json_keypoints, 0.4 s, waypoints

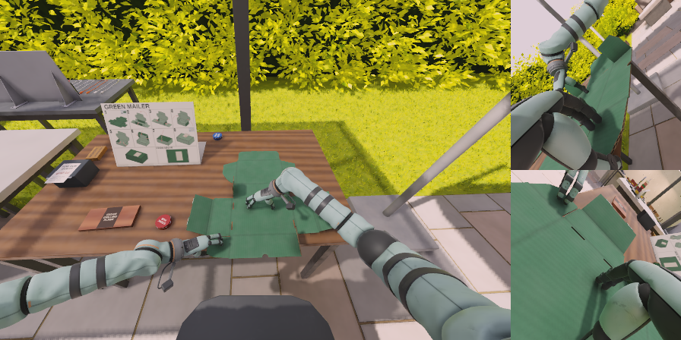R 480 -21 13, 1 3 -100, 7 100 3, 81, tips 12 -11 102, 18 89 104, 3 90 105. L 323 145 7, 20 -34 -92, -46 80 -39, 45, tips 13 -11 105, 18 -68 105, 3 -68 105. Base. Head 0 42. Camera 112 0 620, 69 0 -72, 0 -100 0
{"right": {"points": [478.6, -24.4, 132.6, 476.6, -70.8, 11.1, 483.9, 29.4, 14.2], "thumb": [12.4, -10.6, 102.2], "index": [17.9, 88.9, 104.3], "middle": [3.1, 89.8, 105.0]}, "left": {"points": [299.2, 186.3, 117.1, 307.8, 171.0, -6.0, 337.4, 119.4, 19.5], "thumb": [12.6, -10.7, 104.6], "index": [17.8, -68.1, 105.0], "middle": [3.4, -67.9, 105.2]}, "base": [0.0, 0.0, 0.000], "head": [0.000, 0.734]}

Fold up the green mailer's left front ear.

{"right": {"points": [480.0, -23.0, 120.6, 476.1, -67.5, -0.1, 483.6, 24.9, 1.2], "thumb": [11.2, -5.3, 103.4], "index": [17.8, 88.9, 104.3], "middle": [3.1, 85.4, 106.9]}, "left": {"points": [304.3, 154.7, 167.9, 309.4, 146.1, 44.0, 338.9, 92.6, 65.9], "thumb": [12.3, -11.1, 104.7], "index": [17.7, -69.0, 105.4], "middle": [3.4, -68.0, 105.2]}, "base": [0.0, -0.1, 0.000], "head": [-0.002, 0.733]}
